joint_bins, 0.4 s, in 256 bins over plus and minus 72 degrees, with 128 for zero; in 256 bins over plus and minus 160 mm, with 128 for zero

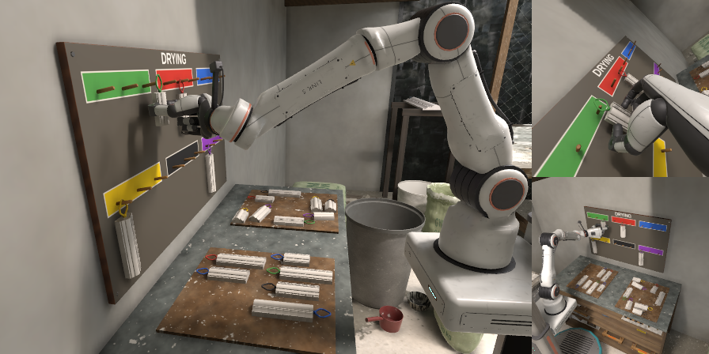R joints -9 22 97 88 -67 53, 842 -75 1286, 99 -10 -1, -10 -99 -1, 25, tips 23 35 155, 24 98 156, 9 64 89, -14 61 80, -31 59 72. Torso joints 534. Base. Camera 490 741 1382, 9 -94 -32, -100 -9 -1

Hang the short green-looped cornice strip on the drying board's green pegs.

129 135 120 126 130 127 19 128 128 128 128 128 128 128 128 128 128 128 128 128 128 128 128 128 128 128
